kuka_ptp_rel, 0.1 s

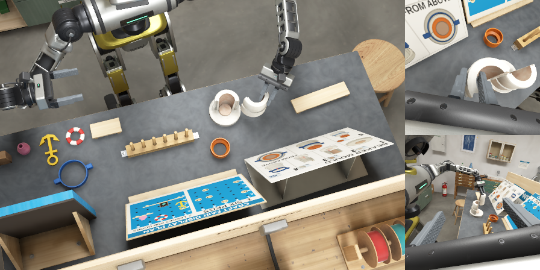R joints 22 44 35 118 -44 93 -46, 296 -259 342, 13 99 -7, 92 -9 38, 110. L joints 117 75 -118 97 -59 53 -39, 501 319 147, 41 -50 -76, -77 -64 0, 22. Torso joints 389. Base. Camera 971 -182 1662, -27 15 -95, 39 92 4

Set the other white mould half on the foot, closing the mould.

R: PTP_REL {A1 0.02, A2 0.00, A3 -0.07, A4 -0.06, A5 -0.04, A6 0.00, A7 -0.04}
L: PTP_REL {A1 -1.45, A2 -2.59, A3 0.45, A4 0.95, A5 0.23, A6 -1.22, A7 -0.19}
L: GRIP(13.6)
